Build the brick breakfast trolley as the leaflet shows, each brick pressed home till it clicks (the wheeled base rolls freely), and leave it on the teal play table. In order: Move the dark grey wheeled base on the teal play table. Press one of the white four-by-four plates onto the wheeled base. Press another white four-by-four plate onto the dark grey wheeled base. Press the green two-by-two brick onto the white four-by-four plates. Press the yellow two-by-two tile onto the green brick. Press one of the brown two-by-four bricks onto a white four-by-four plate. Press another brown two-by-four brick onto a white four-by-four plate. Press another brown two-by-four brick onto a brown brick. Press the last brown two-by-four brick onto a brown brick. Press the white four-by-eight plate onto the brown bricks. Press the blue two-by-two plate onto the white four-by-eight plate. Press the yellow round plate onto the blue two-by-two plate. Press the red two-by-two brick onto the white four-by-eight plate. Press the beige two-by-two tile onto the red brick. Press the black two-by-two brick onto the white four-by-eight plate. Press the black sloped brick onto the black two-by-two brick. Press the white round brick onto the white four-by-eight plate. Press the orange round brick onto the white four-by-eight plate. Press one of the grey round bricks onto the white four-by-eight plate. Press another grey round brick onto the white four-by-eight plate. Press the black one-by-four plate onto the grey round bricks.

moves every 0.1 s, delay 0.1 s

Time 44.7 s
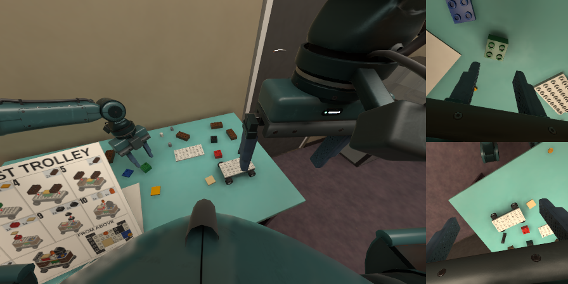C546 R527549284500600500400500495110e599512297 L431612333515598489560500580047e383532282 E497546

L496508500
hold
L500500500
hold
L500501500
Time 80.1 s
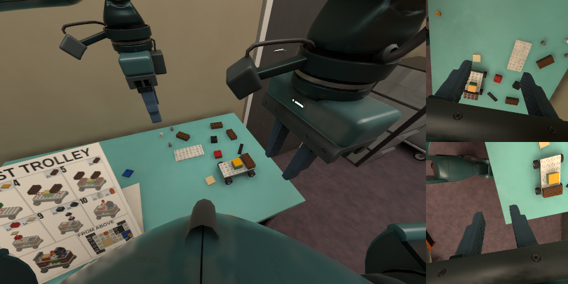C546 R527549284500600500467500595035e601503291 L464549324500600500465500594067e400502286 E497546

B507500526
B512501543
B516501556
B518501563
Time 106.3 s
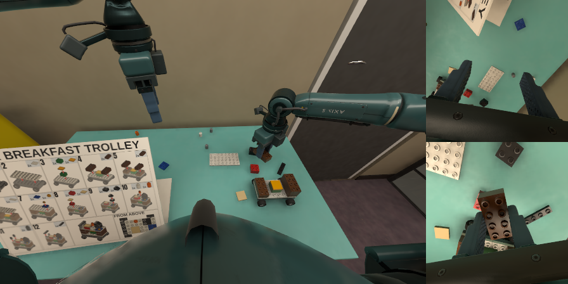C546 R545605333500600501587499549031e609536295 L465549324500600500465500594067e400502286 E497546

R493496468500518500500
R493496468499518500500
R493497468499518500500
R493497468500518500500
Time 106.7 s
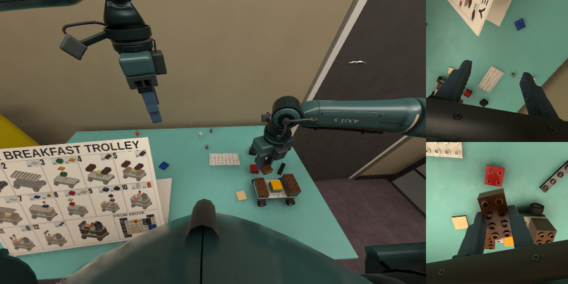C546 R542603319500600500597500525031e612535293 L465549324500600500465500594067e400502286 E497546

R493498468500517500500
R493500471500515500500e502497499
R495506480499509500500
R498509490
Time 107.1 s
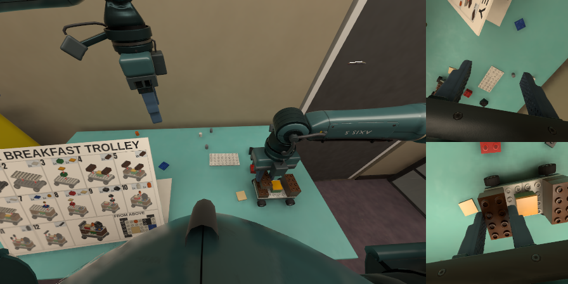C546 R540604308500600501600500505031e612536292 L465549324500600500465500594067e400502286 E497546

R499508496
hold
hold
hold
R501503500501500501500
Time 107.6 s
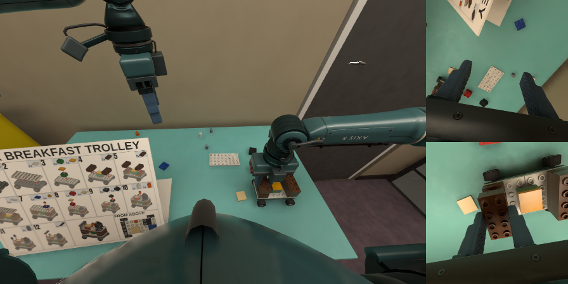C546 R540606307500600500600500504031e612537293 L465549324500600500465500594067e400502286 E497546

R502506500
R501505500
hold
hold
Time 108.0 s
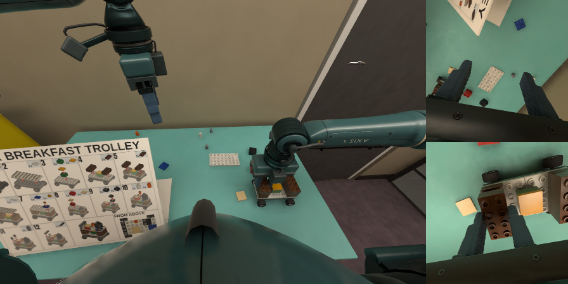C546 R540608307500600501600500504031e612538292 L465549324500600500465500594067e400502286 E497546

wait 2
R500502500
R500504500
R500506500
R500508500
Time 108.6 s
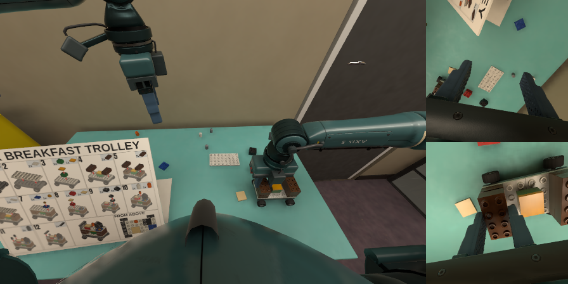C546 R540609307500600501600500504031e612538292 L465549324500600500465500594067e400502286 E497546

R501511500
R501513500
R501513500
hold
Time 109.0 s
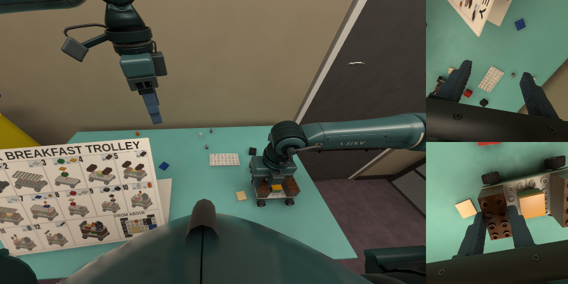C546 R540610307499600501600501504031e612539293 L465549324500600500465500594067e400502287 E497546

R502511500
hold
hold
hold
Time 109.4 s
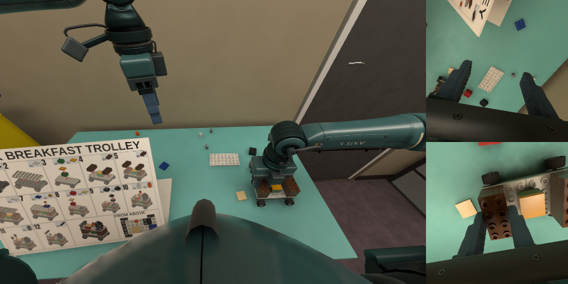C546 R540610307499600501600501504031e612539293 L465549324500600500465500594067e400502287 E497546

R502505500
R502501500499501500510
R501499499499501500505
hold
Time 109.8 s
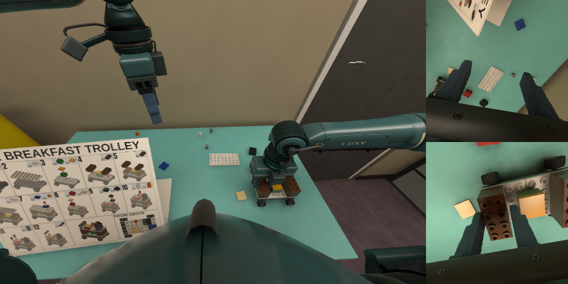C546 R540610307499600501600501504036e613539292 L465549324500600500465500594067e400502286 E497546

hold
hold
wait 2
R500489500500499500500
R499478501500498500500
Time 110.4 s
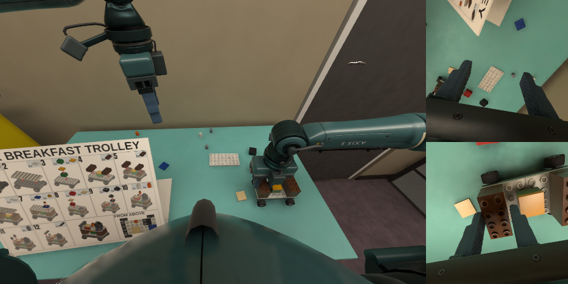C546 R540609306499600500600501504036e613538292 L465549324500600500465500594067e400502286 E497546

R496475505500492500500
R493478510500485500524
R490484515500481500500
R487489517500481500500e486490512
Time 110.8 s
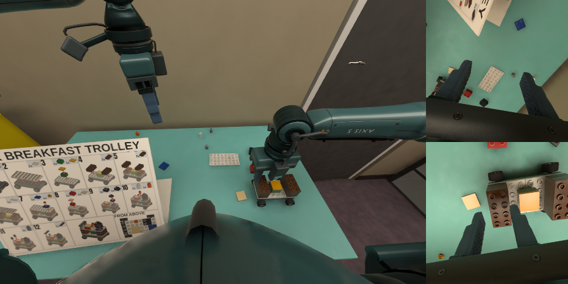C546 R538599309499600500598501519042e611534294 L465549324500600500465500594067e400502286 E497546

R486493519500481500500
R485495520500481500500
R485497520500481500500
R485499520500481500500
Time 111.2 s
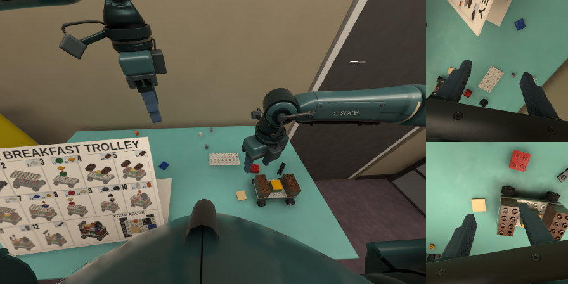C546 R532595317499600500589501546060e604531299 L465549324500600500465500594067e400502286 E497546

R485499520500481500500
R485499520500481500500
R485500520500481500500
R485501520500481500500
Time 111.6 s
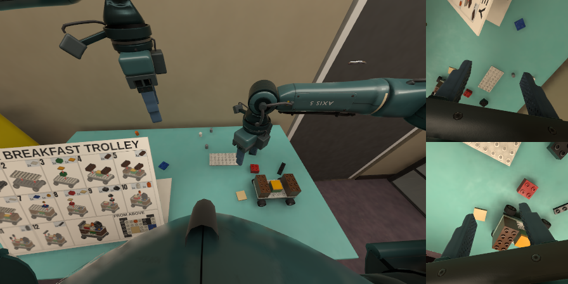C546 R525595326500600499573501569060e596532305 L465549324500600500465500594067e400502286 E497546

R485503520501481500500
R485504520501481500500
R485506520500481501500
R486508519500481501500
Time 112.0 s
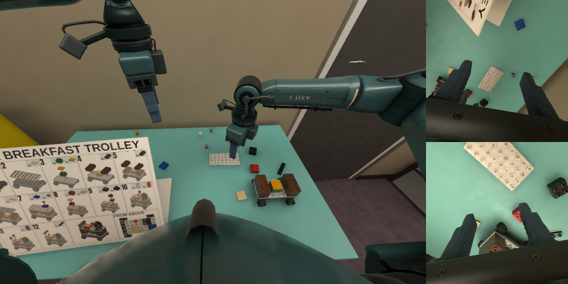C546 R519596335500600500551500586060e588533309 L465549324500600500465500594067e400502286 E497546

R487512518500481500500
R488515516501481500500
R490519513501481500500
R492521511500481500500
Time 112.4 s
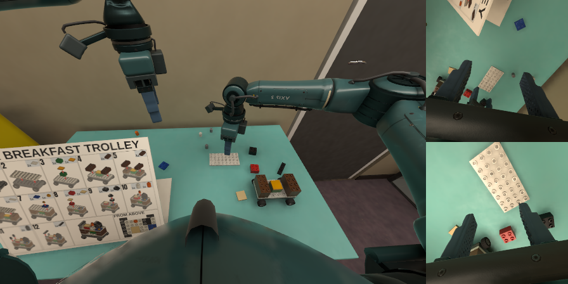C546 R514602342500600500525500597060e581537312 L465549324500600500465500594067e400502286 E497546

R495523508500482500500
R497524505501483500500
R498522502501489500500
R499518501500495500500
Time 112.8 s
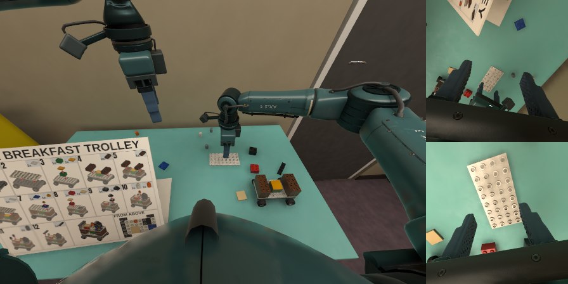C546 R511612345500600500499500600060e578542313 L465549324500600500465500594067e400502286 E497546

R500510501
R500503500
hold
hold
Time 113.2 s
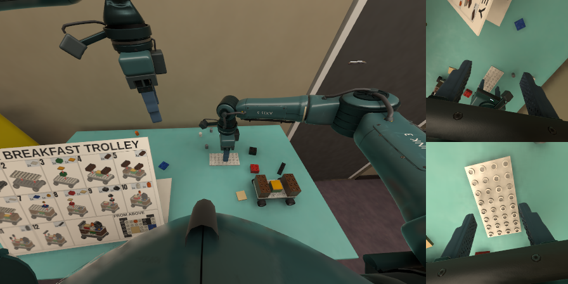C546 R511615345500600500497500600060e577544313 L465549324500600500465500594067e400502286 E497546

hold
R500508500e499500500
R500515500
R500516500
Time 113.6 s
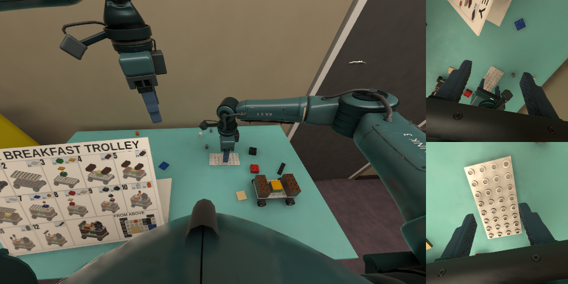C546 R511619345500600500497500600060e577545313 L465549324500600500465500594067e400502286 E497546

R500513500
R500509501
R499507500
R499506500
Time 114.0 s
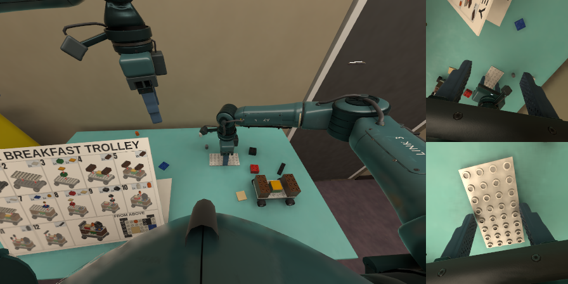C546 R511623345500600500497500600060e576547313 L465549324500600500465500594067e400502286 E497546

R500505500
hold
hold
hold
R501502500500501500460
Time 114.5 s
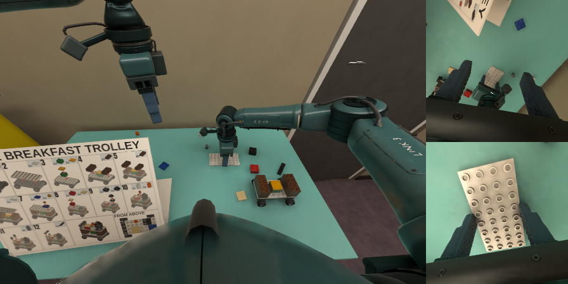C546 R511624345500600500497500600060e576548313 L465549324500600500465500594067e400502286 E497546

R501502500500501500460
R501502500500500500460
R501502500500500500490
R501502500500500500490
R501502500500500500490
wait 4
R501490500
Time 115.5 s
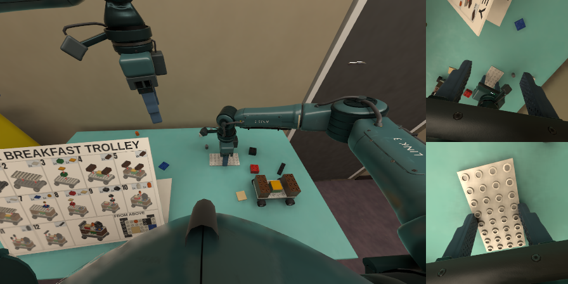C546 R511624345500600500498500600057e576548313 L465549324500600500465500594067e400502286 E497546

R501476499
R503462496
R508458490
R517461481
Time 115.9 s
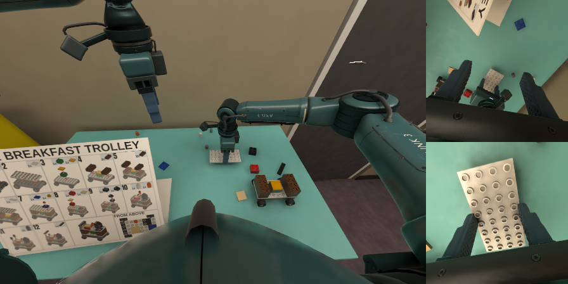C546 R512613344500600501498499600057e580541312 L465549324500600500465500594067e400502286 E497546

R524469473499499500500
R530479467
R532487464
R533493462
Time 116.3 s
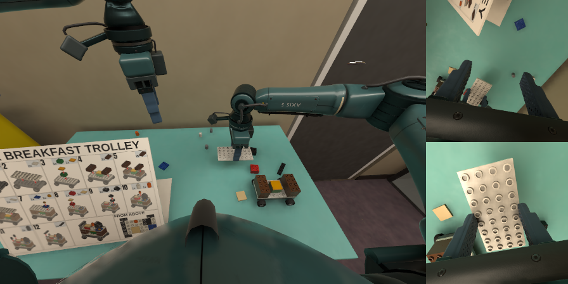C546 R523601332500600500497500600057e595535305 L465549324500600500465500594067e400502286 E497546

R533496462e536495475
R534497461e535494472
R534497461e534497469
R533498462499499500500
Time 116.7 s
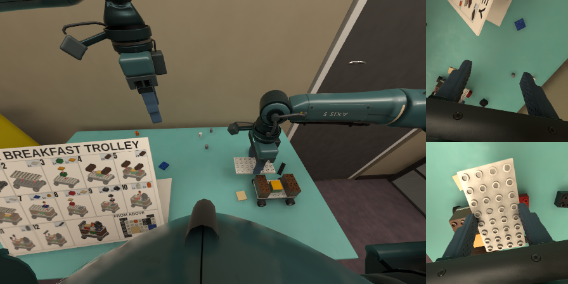C546 R537599316500600501497499600057e611533293 L465549324500600500465500594067e400502286 E497546

R531499465
R527500469
R522502475
R514507484
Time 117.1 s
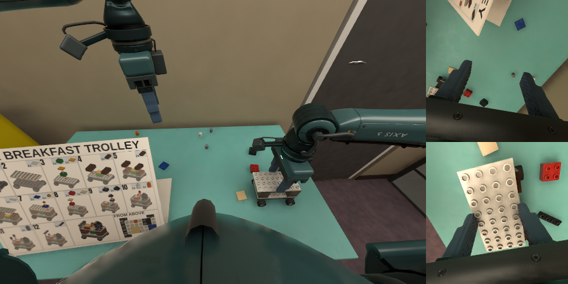C546 R548598303499600500496500600057e620534282 L465549324500600500465500594067e400502286 E497546

R507510492
R503507497
hold
hold
